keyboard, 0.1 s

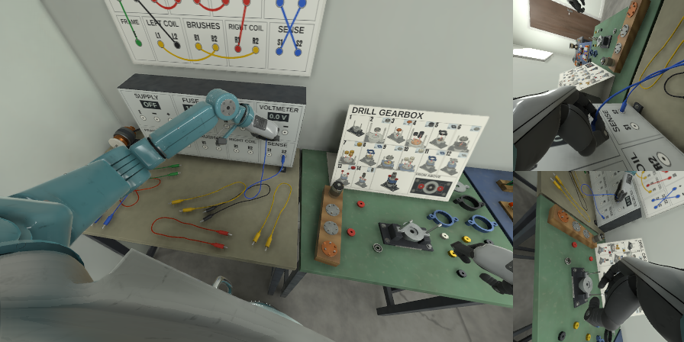R 469 454 106, 35 92 19, -47 -1 88, 11, tips 18 28 106, 17 66 108, 6 43 74. L 39 440 510, 14 83 54, -97 0 24, 0, tips 19 -40 106, 20 -49 107, 7 -45 63. Base. Head 21 51. Camera 618, 0 77 64, 100 0 0

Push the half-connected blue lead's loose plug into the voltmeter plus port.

-
